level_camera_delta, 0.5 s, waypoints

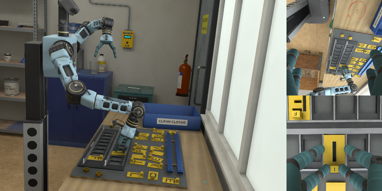R -68 601 1353, -32 95 3, 7 -1 100, 30, tips 19 -23 132, 19 24 131, -19 14 129, -19 -13 129. L -233 207 1931, 3 94 -34, 99 0 10, 112, tips 19 66 131, 19 -66 131, -19 -66 131, -19 66 131. Base. Camera 652, 2 23 97, 100 -7 0

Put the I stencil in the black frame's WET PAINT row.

R501507501502499507499i500500500m500488495r500512495 L500500501500500500500 B500500500
